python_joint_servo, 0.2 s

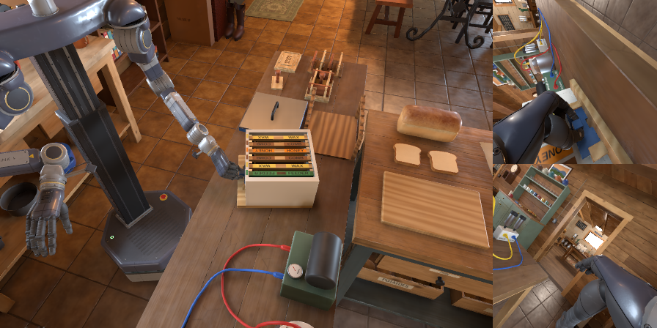R joints 75 71 -129 131 -19 -102 109, 410 -339 292, 44 -37 -82, 63 -53 57, 96, tips 15 -12 123, 21 106 124, 4 106 125, -13 107 122, -28 104 102. L joints -60 -22 47 85 -34 -15 -18, 482 293 53, 59 61 -53, -67 73 10, 7, tips 15 -31 125, 15 -61 126, 7 -45 63, -10 -43 56, -22 -41 51. Torso joints 703. Base. Camera 1060 -296 1065, -44 48 -76, 75 67 -1
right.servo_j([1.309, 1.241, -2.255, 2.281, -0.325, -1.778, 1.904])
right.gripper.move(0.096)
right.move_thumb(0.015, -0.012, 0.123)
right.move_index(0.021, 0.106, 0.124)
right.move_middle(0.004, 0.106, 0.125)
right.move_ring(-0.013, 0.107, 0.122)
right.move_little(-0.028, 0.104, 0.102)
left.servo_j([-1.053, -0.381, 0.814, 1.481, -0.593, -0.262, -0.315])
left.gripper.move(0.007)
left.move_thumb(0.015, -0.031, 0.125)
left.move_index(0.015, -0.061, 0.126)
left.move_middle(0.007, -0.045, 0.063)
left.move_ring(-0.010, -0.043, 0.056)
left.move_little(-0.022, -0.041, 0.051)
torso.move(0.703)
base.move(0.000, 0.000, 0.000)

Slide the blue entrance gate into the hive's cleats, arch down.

left.servo_j([-1.052, -0.382, 0.811, 1.484, -0.592, -0.264, -0.316])
left.gripper.move(0.010)
left.move_thumb(0.015, -0.029, 0.125)
left.move_index(0.015, -0.064, 0.126)
left.move_little(-0.021, -0.041, 0.051)
